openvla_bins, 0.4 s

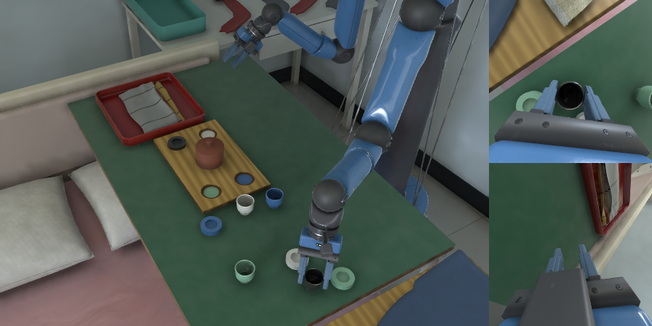R -51 -368 1904, -66 66 37, -71 -38 -60, 33. L 166 280 1273, -11 93 36, -97 -18 17, 49. Base. Camera 1097, 2 -74 -67

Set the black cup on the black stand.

128 128 128 128 128 128 88 128 126 128 128 128 128 122 128 128 128
